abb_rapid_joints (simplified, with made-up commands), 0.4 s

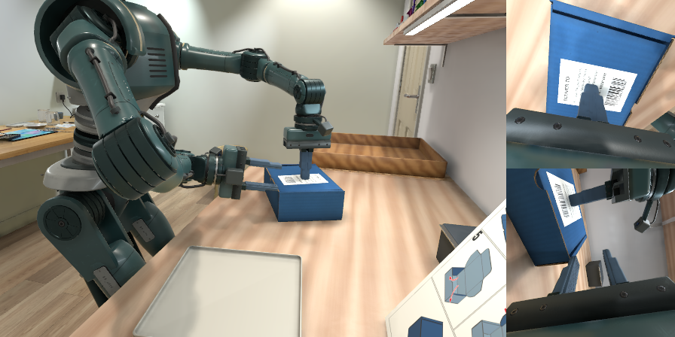R joints 44 50 -105 130 130 83 -167, 400 -143 112, 98 12 -14, 13 3 99, 40. L joints 85 3 -100 71 88 -78 -16, 489 -40 87, 1 0 -100, -99 -10 -1, 0. Torso joints 412. Base. Camera 333 -884 345, 2 96 -28, 100 -2 2
T_ROB_R: MoveAbsJ [44.3,50.5,-105.2,130.4,129.5,83.0,-167.1], v10, fine, tool0;
T_ROB_R: g_MoveTo 40.1;
T_ROB_L: MoveAbsJ [84.8,3.0,-100.2,70.6,88.0,-78.1,-15.8], v10, fine, tool0;
T_ROB_L: g_MoveTo 0.0;
Set_torso [412.1];
Set_base [0.0,0.0,0.0];

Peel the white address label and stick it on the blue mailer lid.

T_ROB_R: MoveAbsJ [44.4,50.4,-105.1,130.4,129.7,83.1,-167.2], v10, fine, tool0;
T_ROB_L: MoveAbsJ [85.2,4.7,-101.8,79.3,87.1,-76.8,-8.6], v100, fine, tool0;
T_ROB_L: g_MoveTo 1.1;
